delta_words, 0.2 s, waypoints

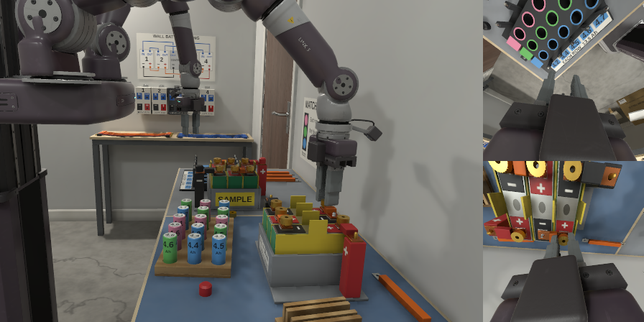R 181 217 673, 0 100 0, -37 0 93, 19. L -183 171 1273, 0 100 0, -76 0 -65, 34. Base. Camera 349, 1 21 98, 100 -3 0

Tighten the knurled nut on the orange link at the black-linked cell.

R down 1 tipaway 0 close 19 L right 0 tipaway 0 B500500500
